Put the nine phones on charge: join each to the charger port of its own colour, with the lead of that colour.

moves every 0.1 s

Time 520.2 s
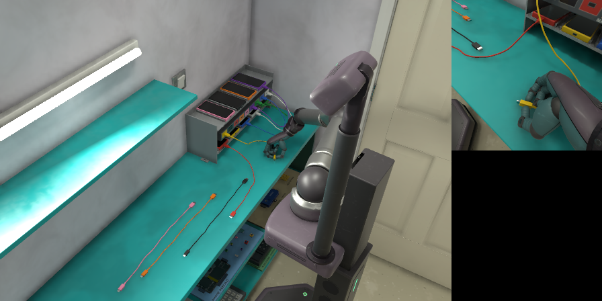C540 R561841645498590456403508521002t517534607i518558608m506543574r490540566l479539560e613747594

Ri500495500
Ri500495500
Rt500501498i500497498r500500499l500500499
Rt501506495i502493495m500500497r500500497l500500498
Rt502512492i503489492l501500497
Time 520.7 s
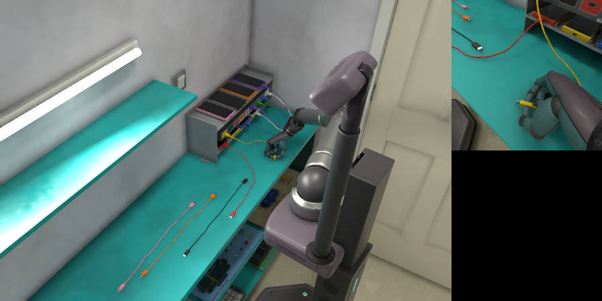C540 R561841645498590456403508521000t517535606i519554608m506543573r490540565l479539559e613747594

Rt502511494i502490494m500500497r500500497
Rt501506497i501494497m500500497r500500497l501501497
R500497499500501501500t501504497i501496497m500500497r500500497
R498495499501503503500m500500497r500500497l500500498
R490494500502507507500t501505498m500500497r500500497l500500498e514502493
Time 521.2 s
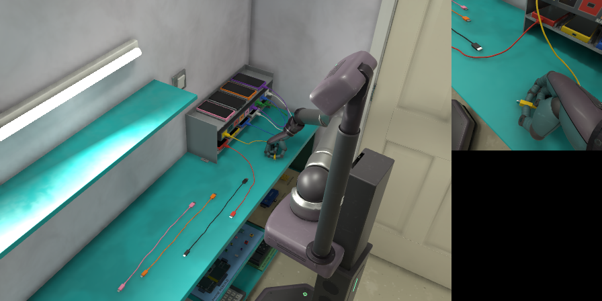C540 R561840645497590456403507522000t518535606i519554607m506543568r490540560l479540555e613747594

R481495501503511510500m500500497l500500498e518505491
R474496502504515513500t500506498i501494498m500500497r500501497l500501498
R470496502504517513500
R470497501505518513500m500501498l500501499
R471497499505519512500t501506497i501494497r499501499l500501499
